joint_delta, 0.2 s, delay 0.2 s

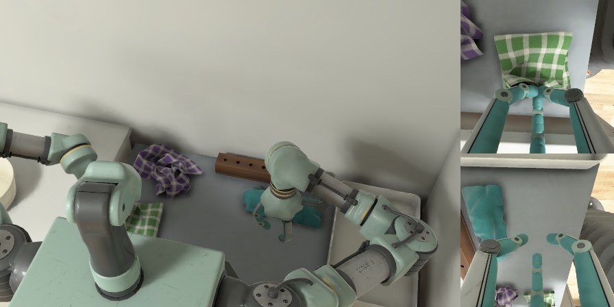R joints 65 42 -70 119 118 -125 -34, 421 -186 99, 0 0 -100, -87 49 0, 36, tips 0 -26 146, 23 13 147, -22 13 147. L joints 89 55 -119 118 -113 57 -98, 397 217 35, 0 -28 -96, -83 -54 16, 1, tips 0 9 143, 7 -2 142, -8 -3 143. Torso joints 386. Camera -302 -239 1205, 63 15 -76, 24 -97 0

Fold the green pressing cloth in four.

R500500500500500500500499t500500500i500500500m500500500 L501489490500473516520514t500482489i477511482m524512481
